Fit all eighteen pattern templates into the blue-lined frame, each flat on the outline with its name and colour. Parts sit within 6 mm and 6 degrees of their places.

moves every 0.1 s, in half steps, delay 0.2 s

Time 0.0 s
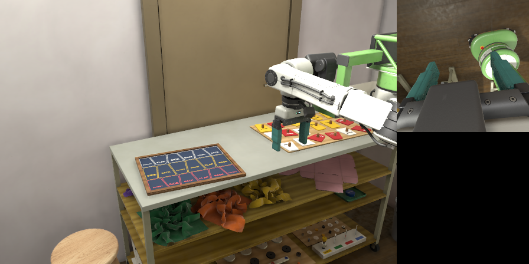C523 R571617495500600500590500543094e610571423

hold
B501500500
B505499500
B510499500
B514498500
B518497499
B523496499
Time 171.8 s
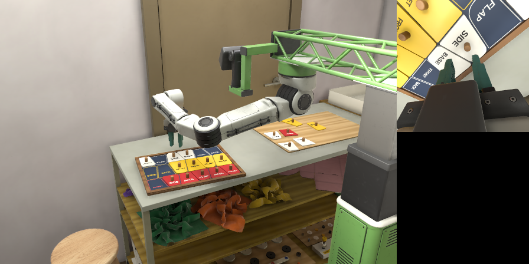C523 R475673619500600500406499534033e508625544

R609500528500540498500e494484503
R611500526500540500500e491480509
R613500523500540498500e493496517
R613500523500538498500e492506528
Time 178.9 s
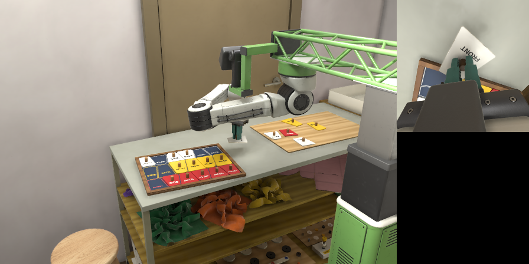C523 R544673635500600500575500434012e503617563

R426500489500560502500
R427498487500562500500
R427500487500562500500e507498467
R425504487500560502500e508502471
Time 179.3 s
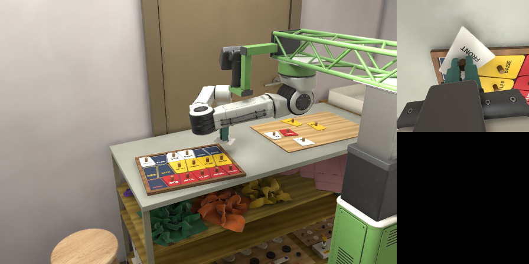C523 R528673632500600500539500408012e504616553

R427510487500560502500
R429516484500558500500
R439522485500550500500
R452522489500540500500
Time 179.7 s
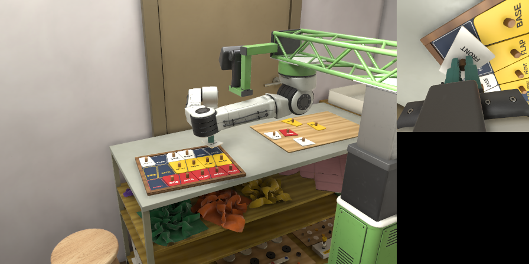C523 R512674629500600500495500400012e506616547

R471518494500526502500
R485512496500514502500
R494506499500506500500
hold
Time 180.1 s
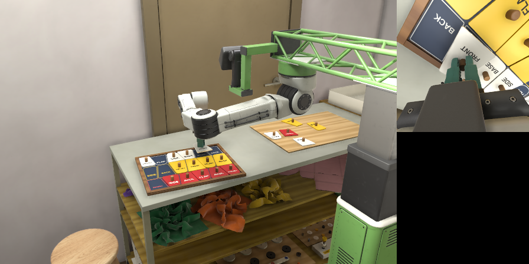C523 R501679627500600500466500406012e507617545

hold
hold
R500510498
R500522498
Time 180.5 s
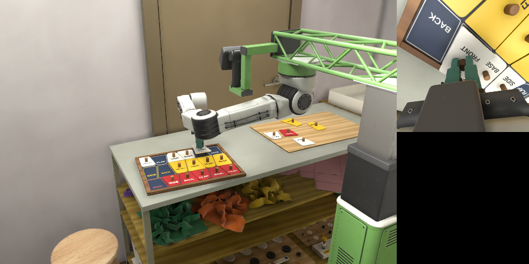C523 R501680627500600500464500407012e507617545

R500524498
R502520500
R500512500
R500506500
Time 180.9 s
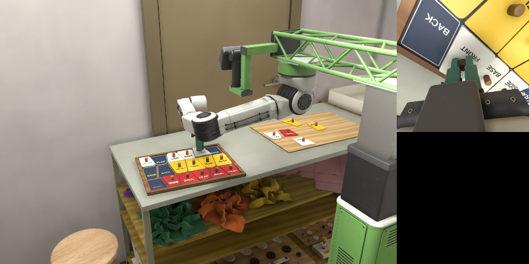C523 R500684627500600500464500407012e507619545

R500502498
hold
hold
hold
R500502500500500500521
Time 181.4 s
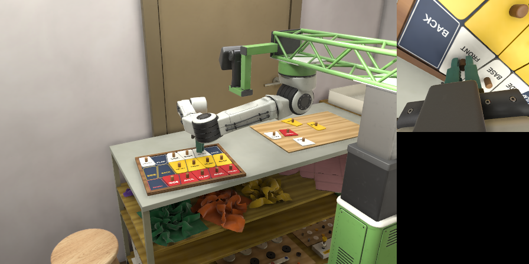C523 R500685627500600500464500407012e507620545

hold
hold
hold
hold
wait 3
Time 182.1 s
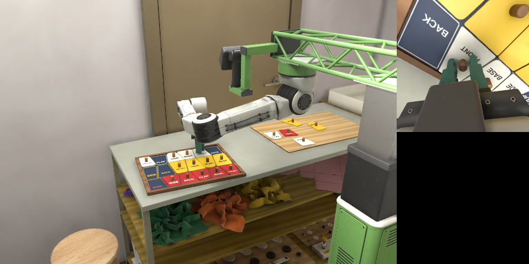C523 R500686627500600500464500407030e507621545

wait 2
R500488500
R502476502
R509462503e494474503
R520454509500498500500e493470505
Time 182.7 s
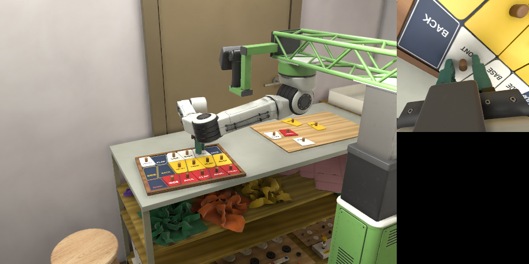C523 R500685627500600500464500407033e507620545

R543454520502494500500e492478515
R567462530500490500500e491500532
R585478538500488500500
R591492543500488500500
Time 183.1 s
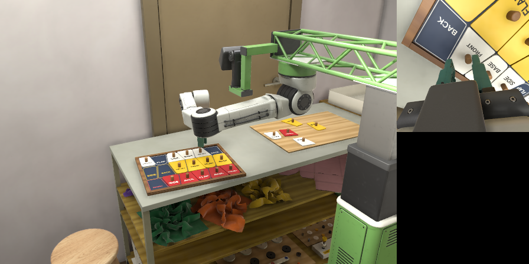C523 R505676629500600500466500406033e506615546

R593498543500488500500
R595500542500486500500
R595500542500486498500
R596500544500488498500
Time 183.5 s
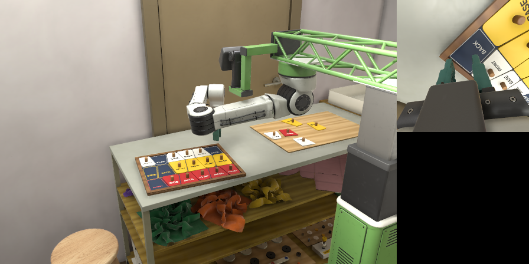C523 R524673637500600500474500403033e504618557

R594500544500488500500e500506593
R595500542500486500500
R595500542500486500500
R596500544500488500500
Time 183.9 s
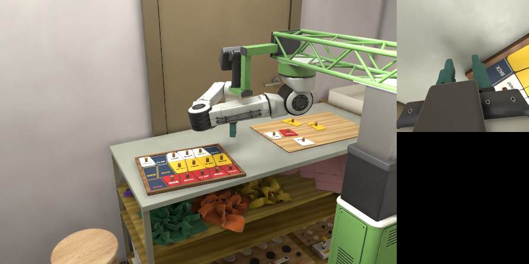C523 R544673647500600500484500401033e503621576

R594498544500488500500
R593498543502486500500e532504604
R595500542502486500500
R595502542500488498500
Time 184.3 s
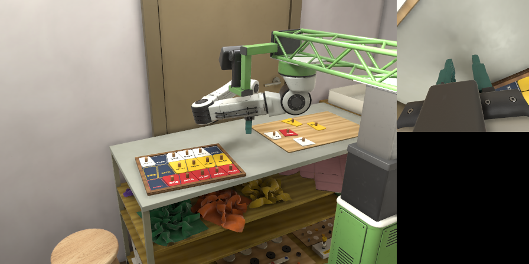C523 R565673656499600500493500400033e507623598

R593508543500488498500
R589512541500488500500
R578516537502488500500
R563518529502492500500
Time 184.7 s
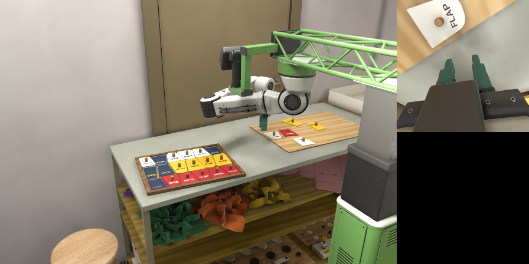C523 R585674665500600500503500400033e517625620

R539514516500494500500e527504532
R519510507
R507504503
hold
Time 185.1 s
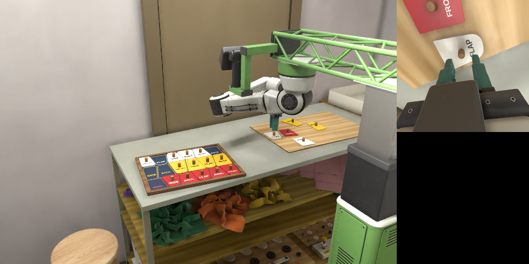C523 R599677671500600500510500400033e527628633

hold
hold
R500510500
R500520500
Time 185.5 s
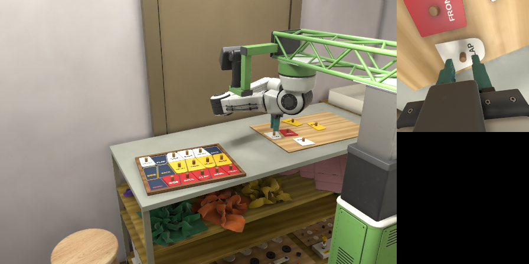C523 R600678672500600500510500401033e527628633

R500528500
R500530500
R500524500
R500514500
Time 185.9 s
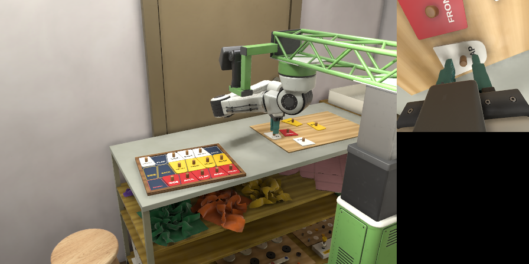C523 R600683672500600500510500401033e527630633

R500506500
hold
hold
R500500500500500500467
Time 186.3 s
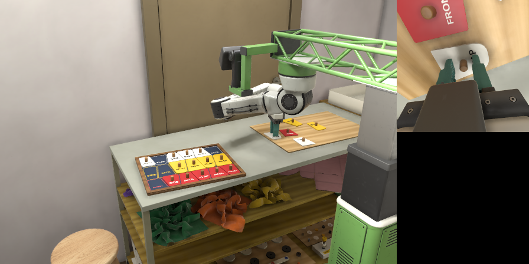C523 R600686672500600500510500401033e528632632

hold
hold
hold
hold
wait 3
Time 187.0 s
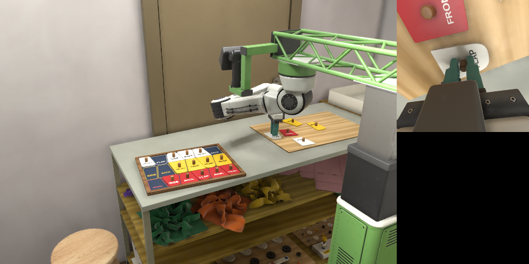C523 R600686672500600500510500401013e528632632

hold
hold
R502488498
R500476498
R491462495
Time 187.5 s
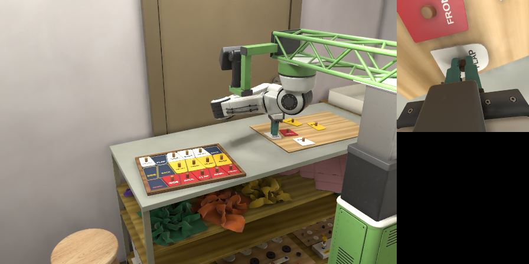C523 R600686672500600500510500401012e528632632

R478454491
R455452481
R431462472500498500500e449476443
R412476465e439480420
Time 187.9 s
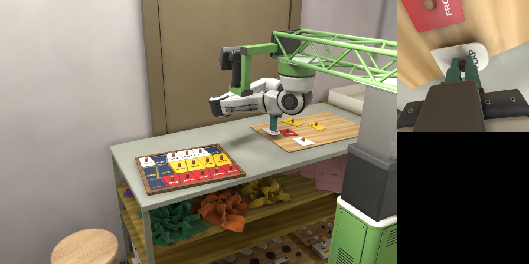C523 R596677670500600500510500401012e526628631

R405492460e441490406
R401498458e446496397
R401500458500498500500e454494394
R401500458
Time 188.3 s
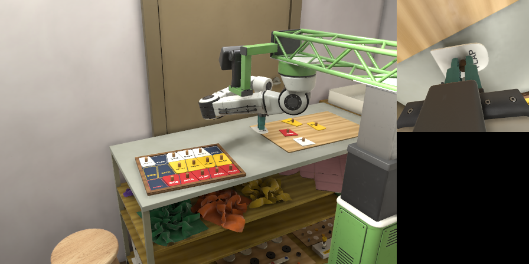C523 R578673662500600500511500401012e514625615

R401498458
R403498460
R403500460500498500500
R401500458e489484403
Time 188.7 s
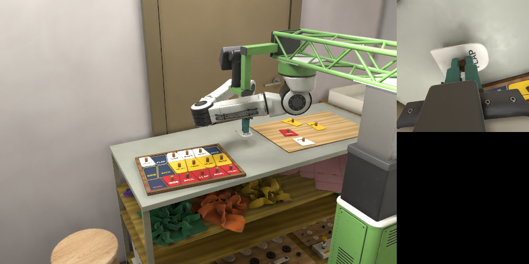C523 R556673654500600501512500401012e505624592

R401500458498498502500
R403500458498498502500
R401500460
R401498460500498500500
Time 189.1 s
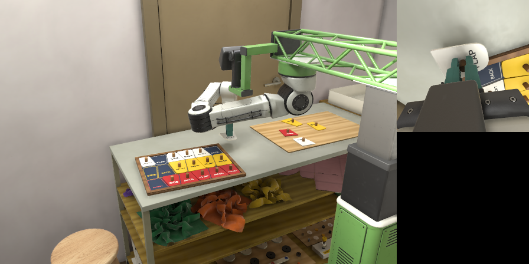C523 R535673645500600500513500401012e503621571

R403498460
R403498458e509490442
R401500458500498502500e509484450
R401500458e508486460
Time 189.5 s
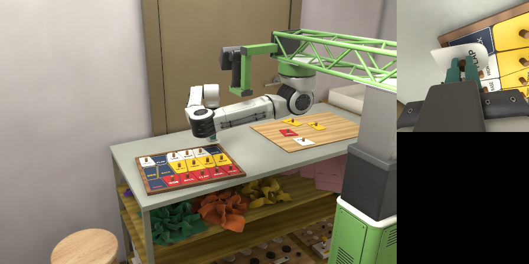C523 R514673636500600500514500401012e504620556

R401500460500498500500e507488467
R401498460
R403498458
R403500458500498502500
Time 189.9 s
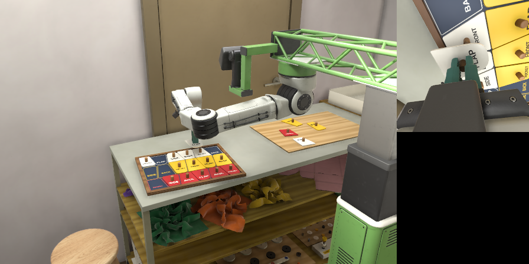C523 R492673628501600500516500401012e506617547

R401504460
R403510460500498502500e498494502
R407516461e497492507
R418520466
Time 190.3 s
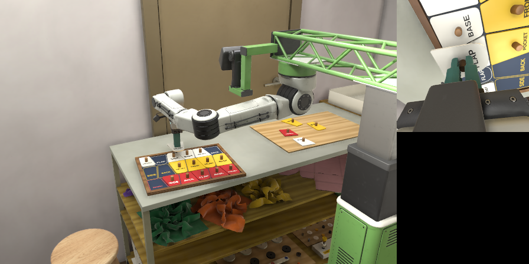C523 R471674619500600500517500401012e507617544

R433522474
R459520486500498500500
R481514493
R493506497
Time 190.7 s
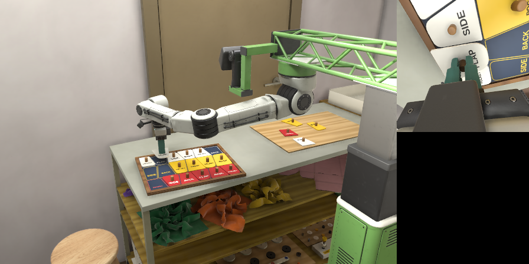C523 R455678612500600500517500401012e506617547

R498502500
hold
hold
R500510500
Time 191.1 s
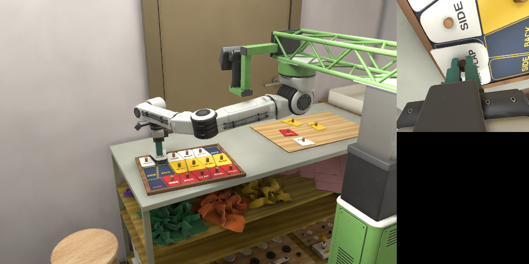C523 R453680611500600500518500402012e506618548

R500522500
R500524500
R500518500
R502512500
